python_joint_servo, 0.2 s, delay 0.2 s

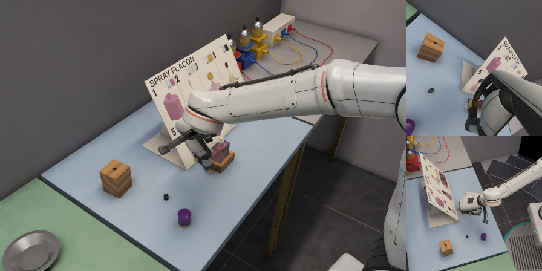R joints -13 5 116 -58 49 41, 594 11 111, -12 -25 -96, 95 -30 -4, 9, tips 25 44 154, 25 86 156, 9 64 89, -14 61 80, -31 59 72. Torso joints 461. Camera 48 522 800, 56 -53 -63, -67 -74 2
arm.servo_j([-0.219, 0.083, 2.029, -1.014, 0.862, 0.718])
arm.gripper.move(0.009)
arm.move_thumb(0.025, 0.044, 0.154)
arm.move_index(0.025, 0.086, 0.156)
arm.move_middle(0.009, 0.064, 0.089)
arm.move_ring(-0.014, 0.061, 0.080)
arm.move_little(-0.031, 0.059, 0.072)
torso.move(0.461)

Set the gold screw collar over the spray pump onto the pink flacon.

arm.servo_j([-0.047, 0.064, 2.003, -1.007, 0.862, 0.701])
arm.gripper.move(0.000)
arm.move_thumb(0.025, 0.052, 0.151)
arm.move_index(0.026, 0.079, 0.153)
arm.move_ring(-0.015, 0.061, 0.079)
arm.move_little(-0.030, 0.059, 0.073)
